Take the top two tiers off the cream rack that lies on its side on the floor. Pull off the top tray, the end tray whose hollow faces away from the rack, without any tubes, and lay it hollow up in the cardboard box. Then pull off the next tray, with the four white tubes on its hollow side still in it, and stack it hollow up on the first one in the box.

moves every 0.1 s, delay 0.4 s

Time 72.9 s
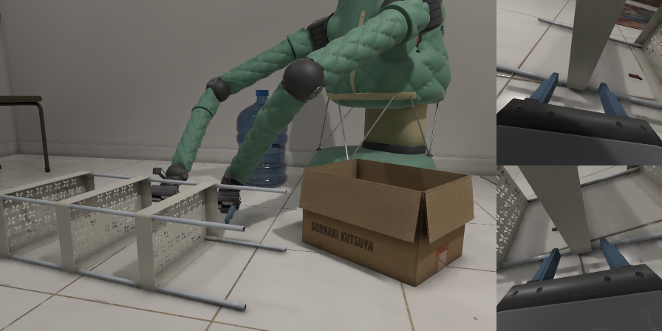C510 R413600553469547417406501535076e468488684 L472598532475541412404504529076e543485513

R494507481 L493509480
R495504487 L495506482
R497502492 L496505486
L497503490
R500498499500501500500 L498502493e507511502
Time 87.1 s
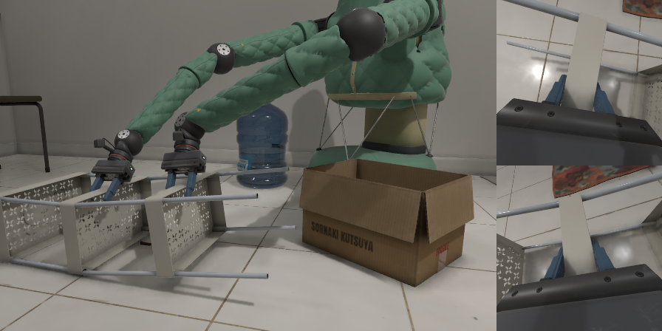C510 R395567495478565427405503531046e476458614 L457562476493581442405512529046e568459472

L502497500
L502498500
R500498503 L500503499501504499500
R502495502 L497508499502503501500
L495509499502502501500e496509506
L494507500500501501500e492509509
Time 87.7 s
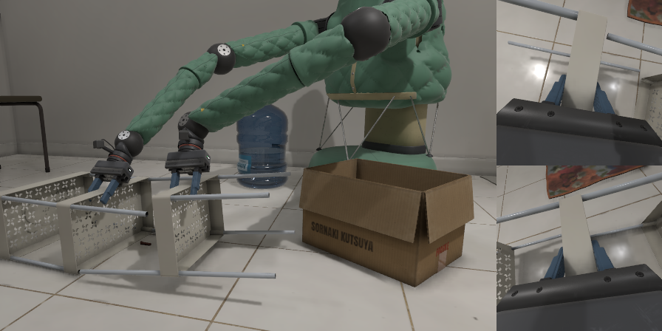C510 R393568496474566429406501535046e476459613 L459562474494581441404511525046e569459471

L495505500499500501500e493509509
R501495502499499500530 L497505500499499501530
R502496502
L499499500
hold
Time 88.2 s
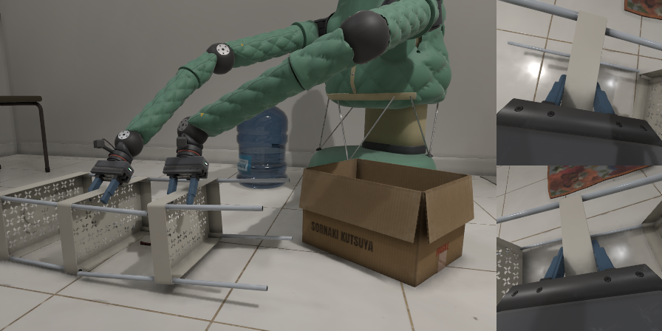C510 R393568497475565428406501534046e476458614 L457567474489582444404507529046e569462471

L500498500499500500500
hold
R501497502 L501497501
R502492505 L502492504
R503486511 L504485510
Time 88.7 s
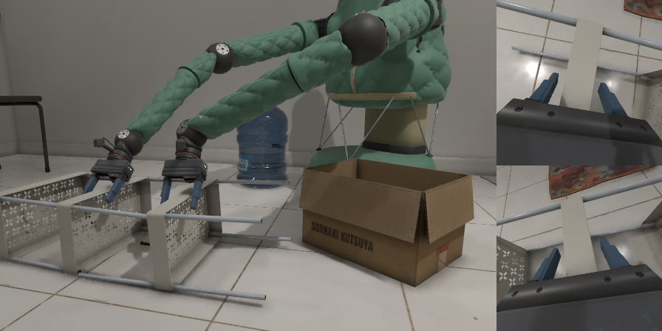C510 R393567497475565428406501533076e475458615 L456567474489582444404507528076e568462472

R506481521 L506480520
R511481531 L509481531
R514487540 L511488540
R516495545e480490547 L512494546e491504508
R517499547 L512498549500500500500e490506510
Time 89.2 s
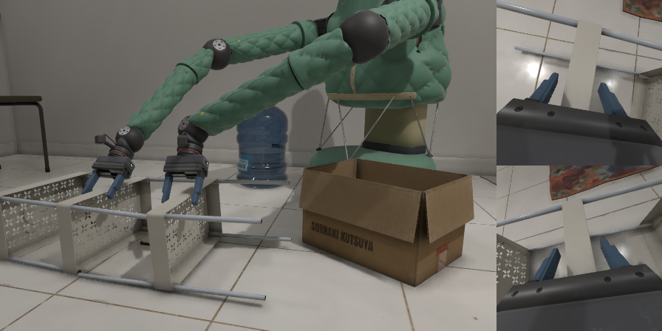C510 R394563501475565428406501533076e470450622 L457563479489582443404507528076e569460471

R517499546 L512499547e490508511
R516502544 L512500544e490511512
R515505539 L511503541500500500500e489512513
R510511525 L507511527
R506517515 L504517515
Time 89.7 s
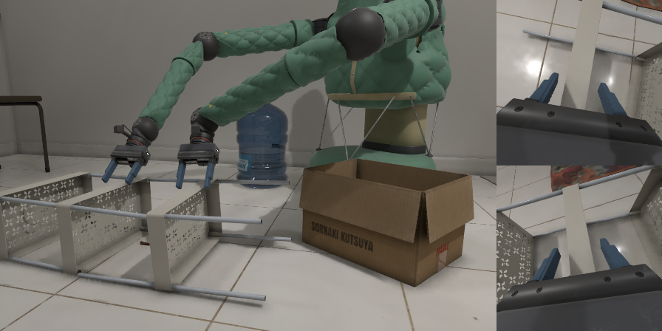C510 R402559523475565428406501533076e458443652 L464560501489582443404506528076e567460473

R503516505 L502517506
R501512502 L501512502
hold
R501501501
L500498499
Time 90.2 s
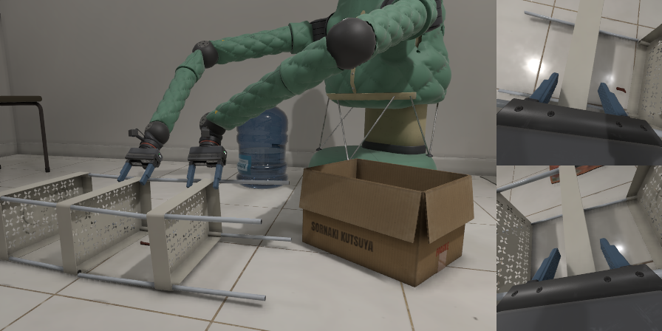C510 R406566535475565428406501533076e456450667 L467566514489582443404507528076e563465477

R501499500500500500460 L500499500500500500460
R501499500500500500460 L500499500500500500460
R501499501500500500460 L500498500500500500460
R500498500500500500460 L500498500500500501460
R503498499500499500490 L499498501500500501460
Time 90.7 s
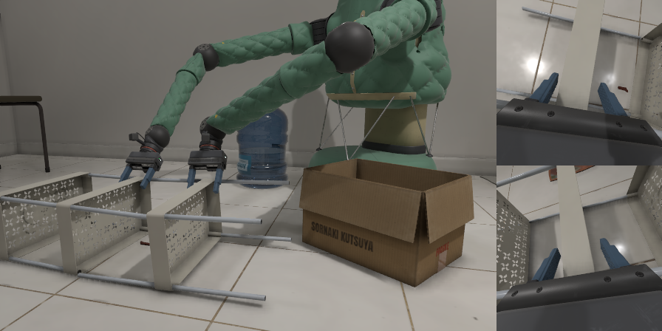C510 R406567535475565428406501533072e456452667 L467568515489582443404507528076e563466478

R503498499500499500490 L499498501500500500490
R503498499500499500490 L499498501500500500490
L499498501500500500490
hold
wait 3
L501495503500500498500
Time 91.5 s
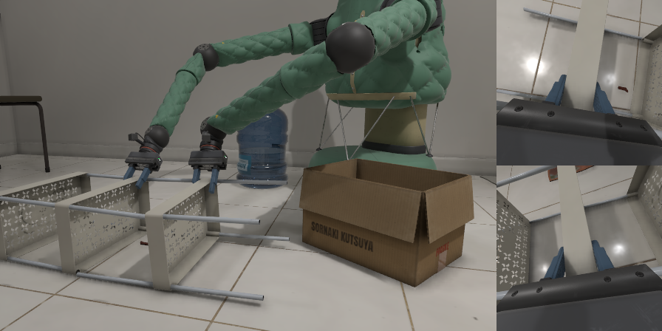C510 R405567535475565428406501534046e456452667 L467568514488582444404506528046e564466478

R503499499 L504492506499500497500
R502500500 L506489507499500497500
R500500501 L507489507499501497500
R498500501 L507491504499501498500
R496501501 L507493502499501498500
R494501502 L508495500499502499500
L509496499
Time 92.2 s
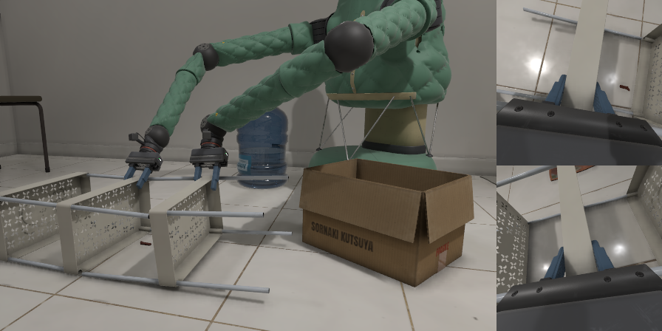C510 R406567535476565427405502532046e456451667 L469565517492582443404510527046e563465478

L511497498500504500500
R493501503 L512497496500505499500
R498501500 L510497495500504499500
R502500499 L508497494500503499500
R503499500 L510498492
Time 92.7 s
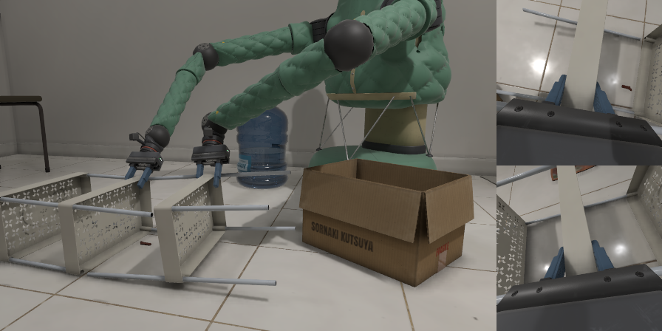C510 R406567535477565427405502532046e456451666 L471564517492581442405511528046e564465477

R504499500 L511497492499501500500e507498494
L512498492499500501500e508500494
R503499500 L510498491e508500494
L506499494499500501500e505502497
Le500502501
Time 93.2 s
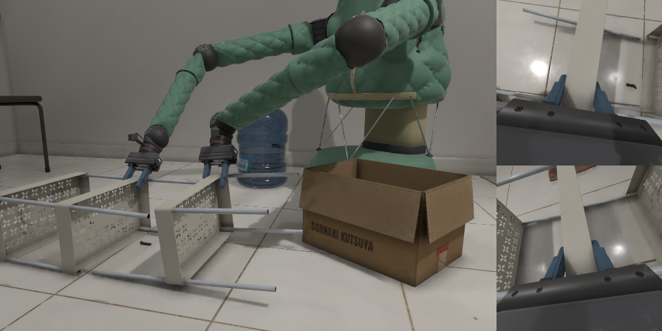C510 R406568535475564428406501533046e457452667 L477564514489582443406510533046e569463472

hold
hold
R501499500500500499530 L503495495499500501500
L507491488499501502500
L512485476499502505500
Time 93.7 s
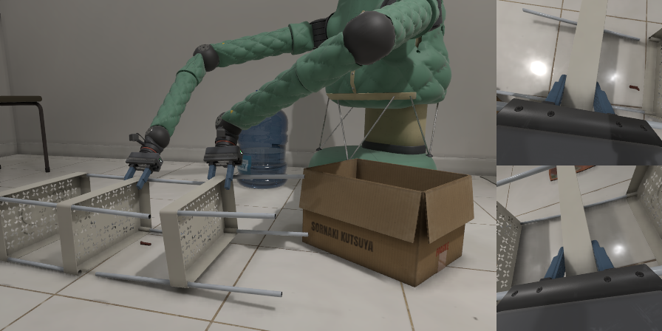C510 R406568535475564428405501533046e457452667 L479564511488582444406509533046e572462470

L517480468499502506500
R501499500 L521476459499502507500
R501498500 L522475457500503508500e547481471
R501493500 L523474455500503509500
R501485500 L523474457501503509500
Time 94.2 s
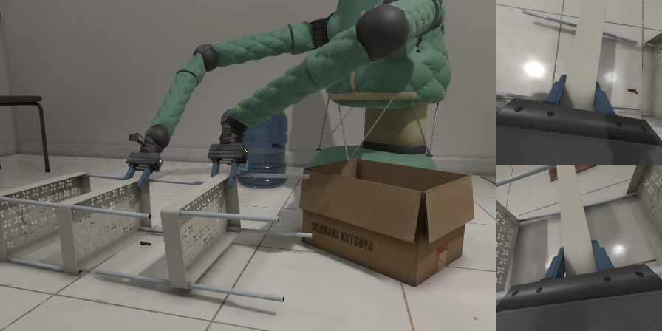C510 R406568535475564428405501533046e457452667 L484559502481581445407503536046e582458462

R502475499500501499500 L523476463503503509500
R504466496499501498500 L524477467505504511500
R509465490497501495500 L525479474506505512500
R515470484495502491500 L525481479507506513500
R521478476493503488500 L524483482508506513500
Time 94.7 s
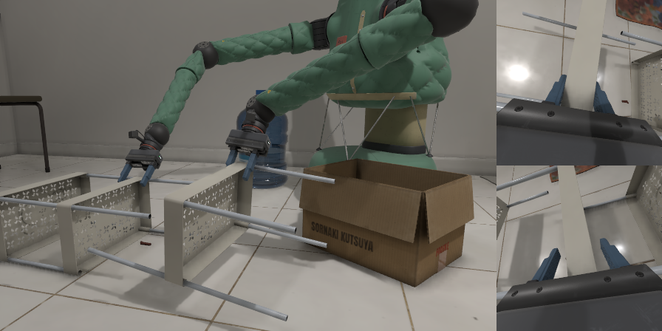C510 R406562535476565428406502533076e456447667 L495547480464579450411486542046e611448447

R525482471491503486500 L524483481509506513500
R527485469490503485500 L523485481509506513500
R527485468490504484500 L522486481509506513500
R527485468490504484500 L522487481509506514500
R527485470490504485500 L521487480509506514500
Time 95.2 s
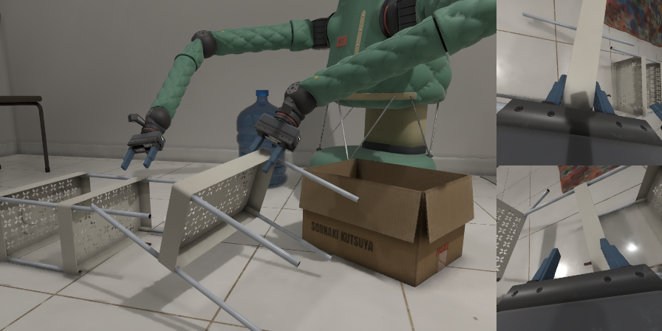C510 R413549526482562423408518536076e455439666 L507539470443575467421461548046e640445442

R527485469490504484500 L521489480509506513500
R526486470491503485500 L518490481509506513500
R520490476493502488500 L514493485507504510500
R514495483494502491500 L511495488505503508500
R511497488495502493500 L507495491504502507500
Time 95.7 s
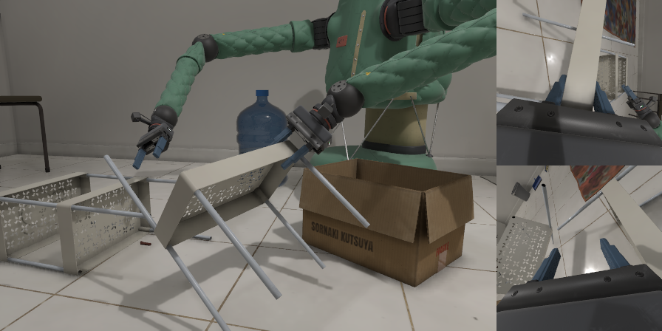C510 R429541508493550413423552536076e456445659 L520532459420560491443432547046e674442444

R511497488495502493500 L508495492504502507500
R511497489496502494500 L507496493503502506500
R510499490496501494500 L506498494503502505500
R508501492496501495500 L504499496504502504500
R507500491496501495500 L504499496504502504500
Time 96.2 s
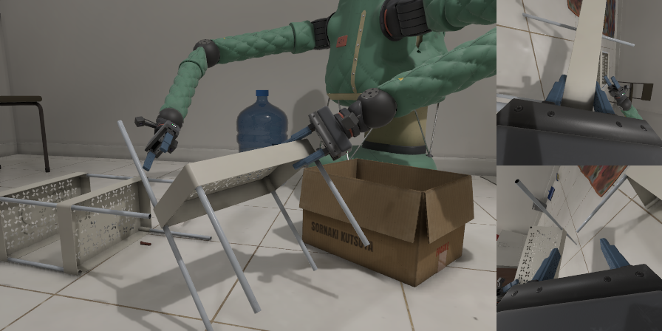C510 R437539498498541409434568532076e458451655 L525530453412548503458419542046e685444447

R508502492497502494500 L504498495504502505500
R509501490496502494500 L505499495504503506500
R513503486494502491500 L506504495507504508500
R518505479492503487500 L508509494510506509500
R521506475491504485500e516535481 L509514493512506510500
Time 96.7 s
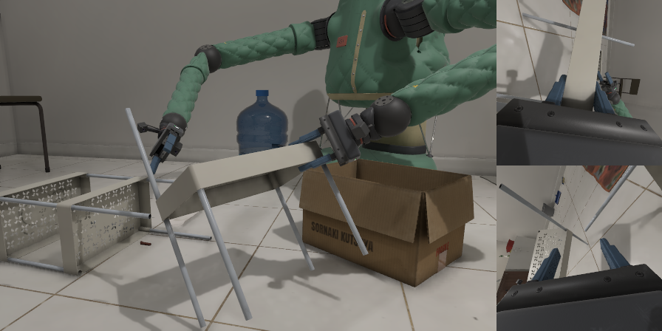C510 R441540493500535406443577529076e460457652 L528531450409541511465414537046e690450449

R522507475490504485500e518537480 L508513493513506510500
R520506476490504485500e519534478 L507515495513506510500
R521505475490504485500 L506516494513507509500
R520506476491504485500 L504516495511506508500
R520507476491504485500 L502515496510505507500
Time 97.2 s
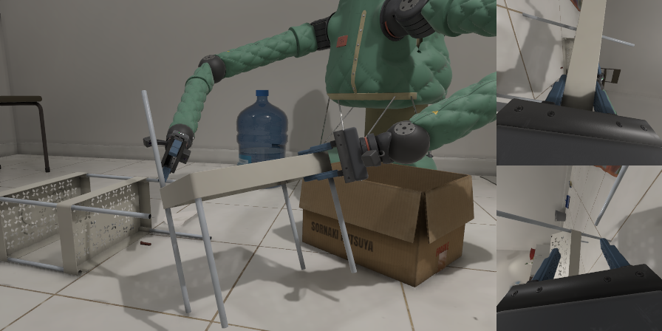C510 R450543482501522403463591520076e466471646 L532536447407523528483404522046e691461452

R519505478491504486500 L501511497508503506500
R517504480492504487500 L500507498506502504500
R512502486494503490500 L500502499503500503500
R508502491496501494500
R503499496497501497500
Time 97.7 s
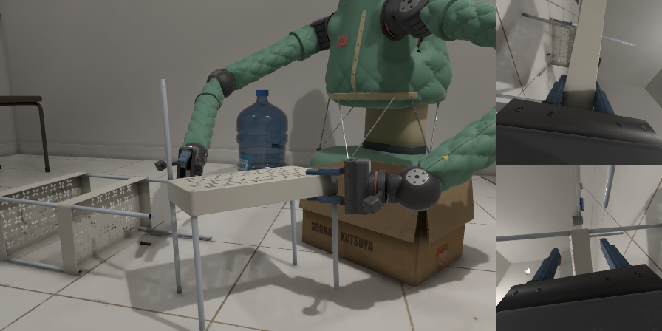C510 R460547469498506400490599506076e476485635 L534545444409503541498400503046e684473454

L500497501501501501500
L500497501501501502500
hold
hold
hold
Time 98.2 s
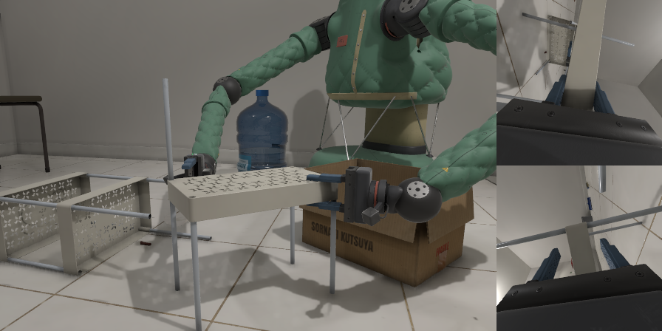C510 R464549464495500400501600499076e481490630 L534547444409501541499400500046e683475454

hold
hold
R500498502 L499496501
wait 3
R501499496
R502500491 L500499500501500502500
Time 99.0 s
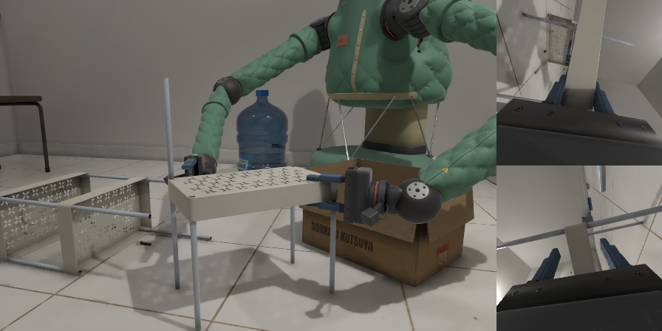C510 R464549464495500400501600500076e480490631 L534546444409500542500400500046e683475454

R502501485500501500500 L500501500
R501502482500502500500 L500502501501500503500
R501501480 L500500501
R500499480 L500499500
R499498482 L500498499
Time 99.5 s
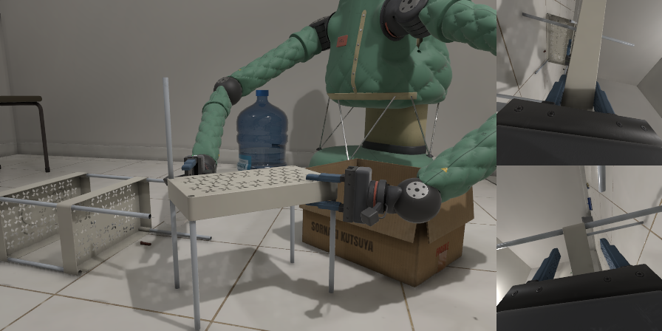C510 R464549462495500400501600499076e483490626 L534547444409500542500400499046e682476454

R499498484
R499498489
R500497493
hold
hold
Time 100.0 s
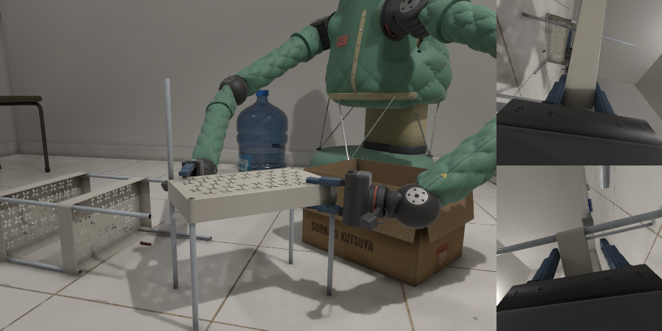C510 R464550451494500400501600499076e489489614 L534548444409498542501400499046e682477455

R501498501500500500460
R501498501500500500460 L500497501
R501498501500500500460
R501499501500500500460
R501504501501501500490
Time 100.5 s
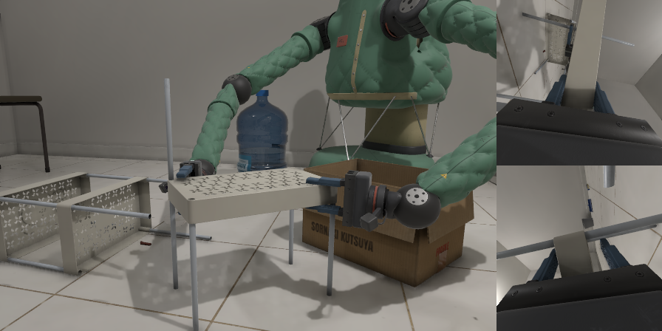C510 R463550449494500400501600500076e491489612 L534548444409498542501400499046e682477455

R502504501501500500490
R501504502501500500490 L500497501
hold
hold
hold
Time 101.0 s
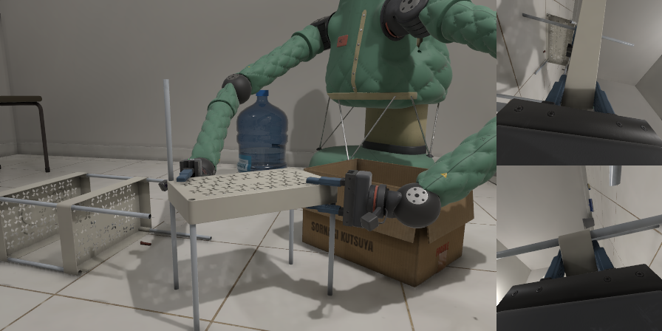C510 R463549448494499400501600499045e491488612 L534548444409499541501400499046e682477455

hold
L500497500500501500530
hold
L500498501500500501500
hold
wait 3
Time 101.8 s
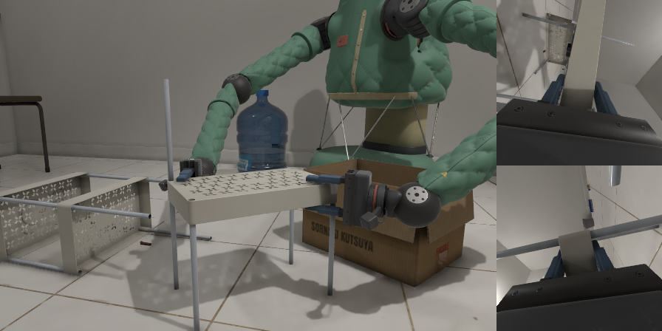C510 R463549448493499400501600499045e491489612 L534548444409498542501400499075e682477455

hold
L503498499
L508498496
L516497493
L524496490499501500500
R502504502 L526492489496501501500
L522485490491501501500
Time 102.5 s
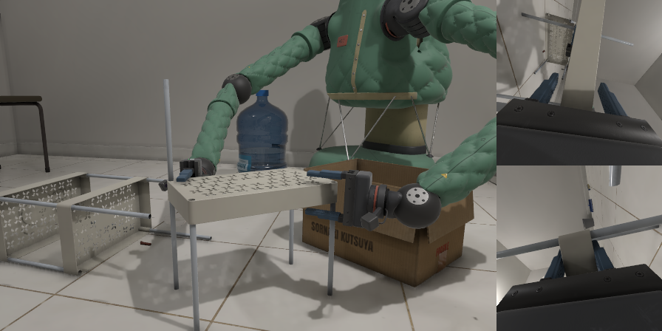C510 R463549448494499400501600499045e491488612 L535548443409498541501400499076e683477455

L514479495487503502500
L508473498484504502500
L501472501482504503500
R501504502 L497471501481504503500
L491474502481504503500
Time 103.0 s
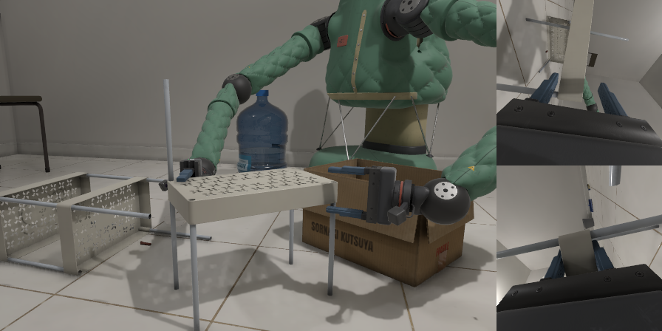C510 R463549448493499400501600499045e491489612 L546543438410502544503401510076e690468454

L482477503481504503500
L474483505481503503475e486501495
L468486506481503503500
L466487505481504503500
L465487505482504503500
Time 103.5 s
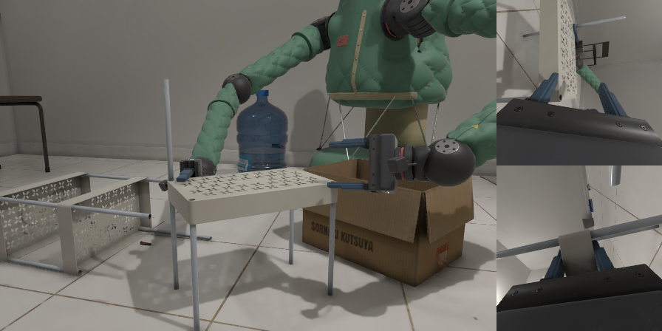C510 R463549448494499400501600499045e491489611 L543530439413513548510410542076e692459452

L465487505482503503500
R502504502 L464487506481503503500
L465487506481504503500
L466487506481504502500
L464487506481503502500
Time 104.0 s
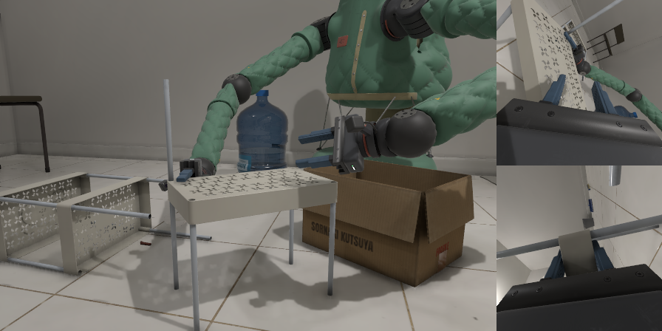C510 R463549448494499400501600499045e491489612 L525524442415524547518430569051e683461450

L463487505481503503500
L462492506482504503500
R501504502 L458496506483503503500
L453501507483503503500
L450505507484503502500e450506499
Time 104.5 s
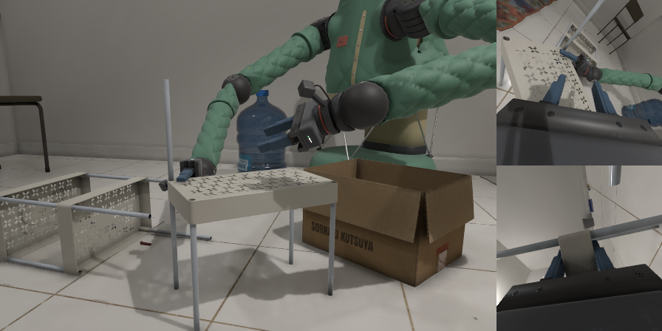C510 R463549448494499400501600499045e491489612 L506518444417536542526458587051e669463447

L449507508485503502500e448507501
L452507507486502502500
L460508507488502502500
L473504504491501501500
R502504502 L485502502495500500500
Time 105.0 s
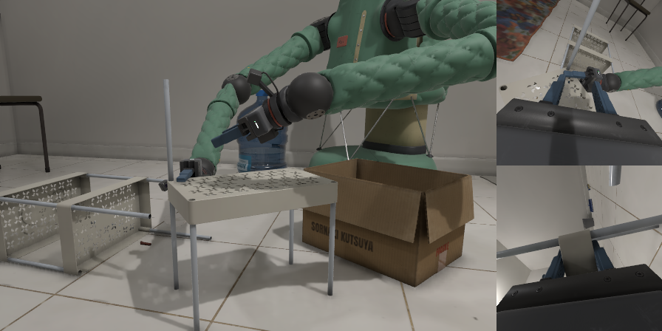C510 R463549448494499400501600499045e490489612 L481520447417543536533486593051e647465446

hold
hold
hold
L500498501
R501504502 L498499501
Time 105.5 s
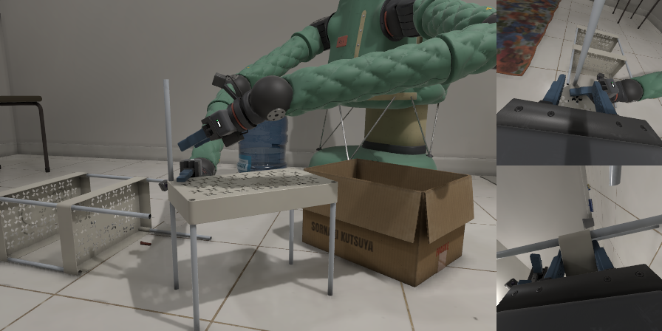C510 R463549448494499400501600499045e490489612 L468523449417547531535499594051e634467447

L495500502
L489502503
L483504505
L480506506
L480508507
L481508507
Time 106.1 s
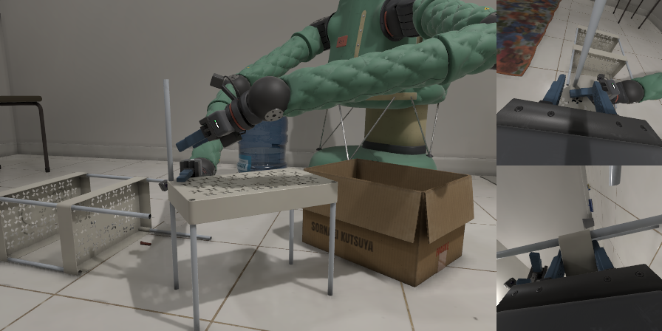C510 R463549448494499400501600499045e490489612 L466524450417547531535499594051e632467448

L483507507
L486505506
L491504504
L495501503
hold
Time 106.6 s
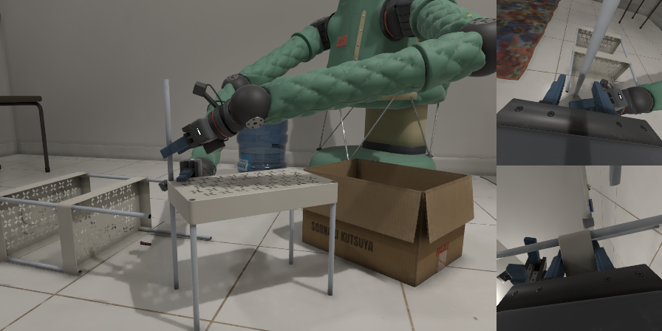C510 R463549448494499400501600499045e490489612 L456528452417547531535499594051e622471451

L500498500
L501498500500500500460
L500498500500500500460
L500498500500500500460
L500498501500500500462
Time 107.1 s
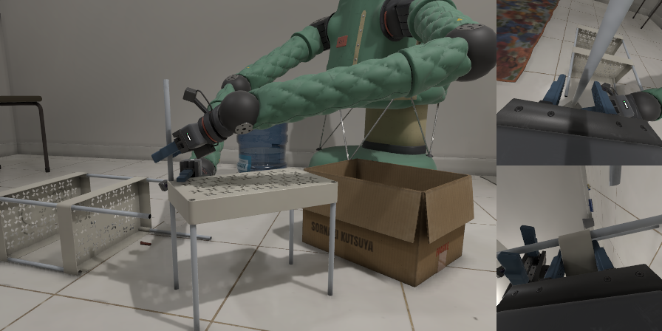C510 R463549448494499400501600499045e490489612 L453530454417547531535499594051e619472452

hold
hold
hold
hold
L500497500
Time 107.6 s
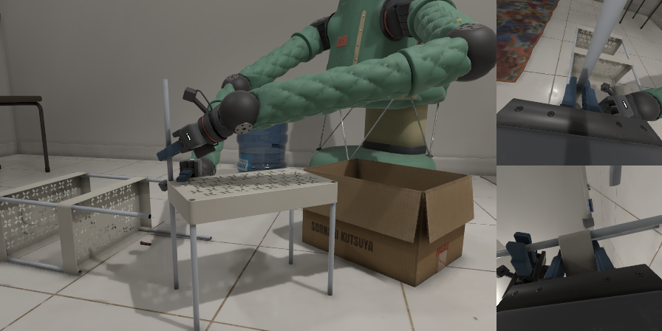C510 R463549448494499400501600499045e490489612 L452530454417547532535499594011e619472452

L500496500
L500494500
L500492500
L500490500499500501500
L500488500
L500486500
L500485500
L500486500
L500486500
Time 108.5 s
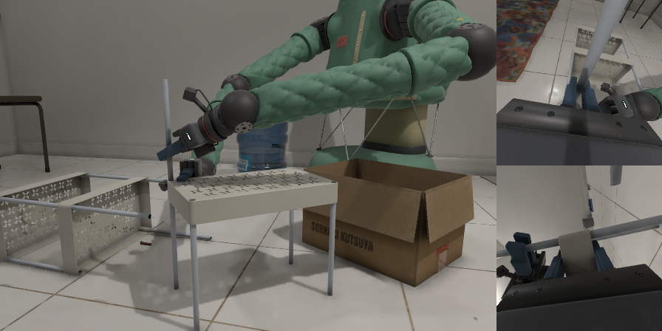C510 R463549448494499400500600499045e490488612 L453529454417547531535499594011e619472451

L502491499
L502496500
L501497501
L500495501
L500494501
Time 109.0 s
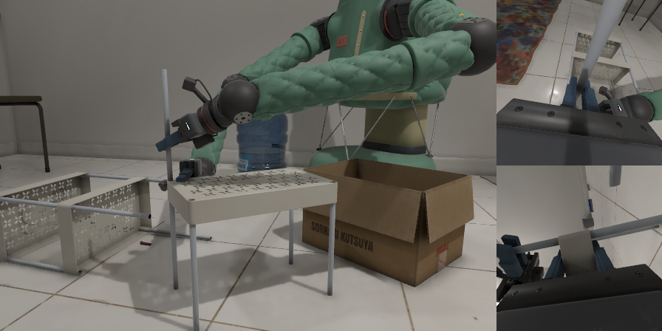C510 R463549448494499400501600499045e490489612 L452524454417546531535500594011e620469450

L501492501
L501491501
L501492501
L500494501
hold
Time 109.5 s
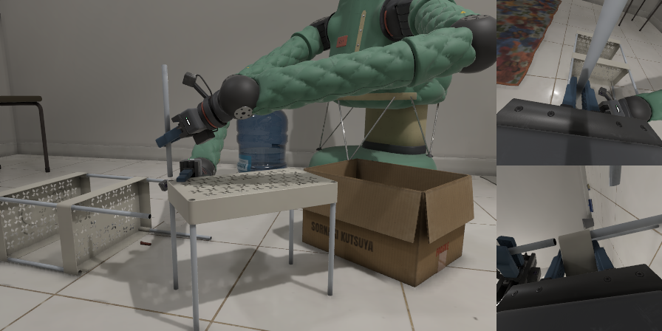C510 R463549448494499400501600499045e490489612 L452521454417546531535500594011e620468450

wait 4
L501499500
hold
hold
hold
R501501502
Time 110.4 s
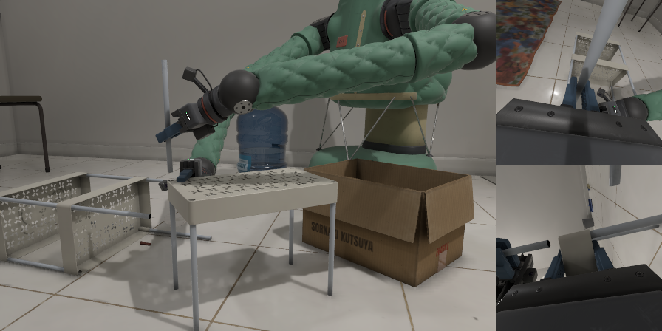C510 R463549448494499400501600499045e490489612 L452520454417546531535500594011e620467449

R502499502500500500530
hold
R501499502
hold
hold
hold
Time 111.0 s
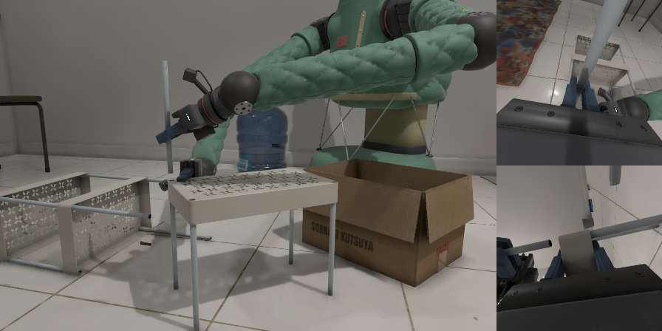C510 R464549448494500400501600499055e490489612 L453520454417546531535500594011e621467449

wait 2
R501498502
R501497506
R501497512
R502496523
R503496533501500500500
